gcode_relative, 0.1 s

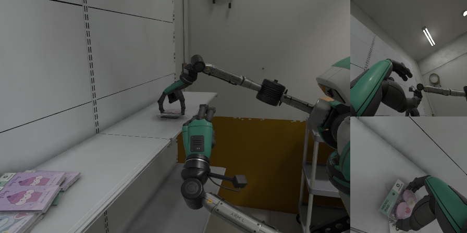R 714 -123 1155, 1 -2 -100, 100 -6 1, 73, tips 15 3 125, 24 90 125, 6 92 125, -10 43 56, -22 42 51. L 491 222 1213, 1 -100 5, -11 -5 -99, 46, tips 15 -16 124, 24 -78 126, 6 -77 125, -10 -40 66, -22 -39 60. Camera 351 974 1426, 30 -92 -25, -95 -30 -3

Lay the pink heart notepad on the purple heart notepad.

T1 G91 G1 X-0.1 Y-0.2 Z-1.4 A0.0 B0.0 C0.0 S58.9
